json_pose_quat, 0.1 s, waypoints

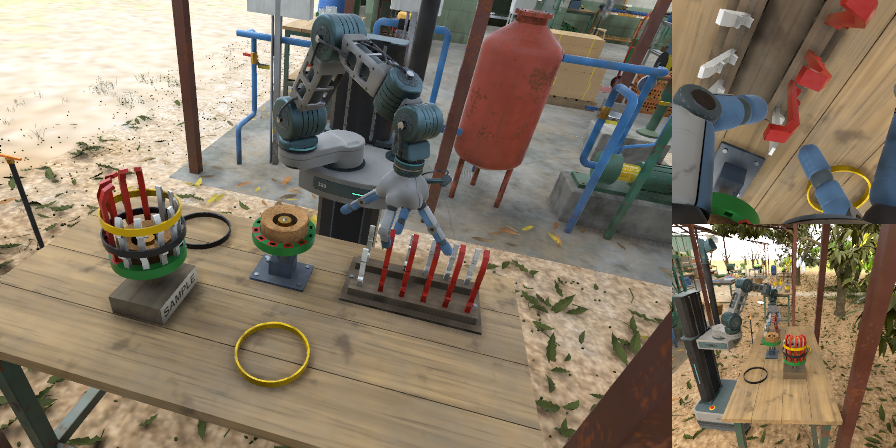R 438 244 189, 1 0 -100, 98 -20 1, 44, tips 0 -32 157, 124 0 138, 0 32 157, -124 0 138. Base. Camera 1211 314 714, -80 -21 -56, -32 94 10
{"arm": {"position": [0.438, 0.244, 0.189], "rotation": [0.004, 0.773, 0.634, 0.001], "gripper": 0.044, "thumb": [0.000, -0.032, 0.157], "index": [0.124, 0.000, 0.138], "middle": [0.000, 0.032, 0.157], "ring": [-0.124, 0.000, 0.138]}, "base": [0.000, 0.000, 0.000]}

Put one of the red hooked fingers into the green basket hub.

{"arm": {"position": [0.447, 0.244, 0.160], "rotation": [0.003, 0.771, 0.637, 0.002], "gripper": 0.032, "thumb": [0.000, -0.025, 0.157], "middle": [0.000, 0.025, 0.157], "ring": [-0.125, 0.000, 0.138]}}
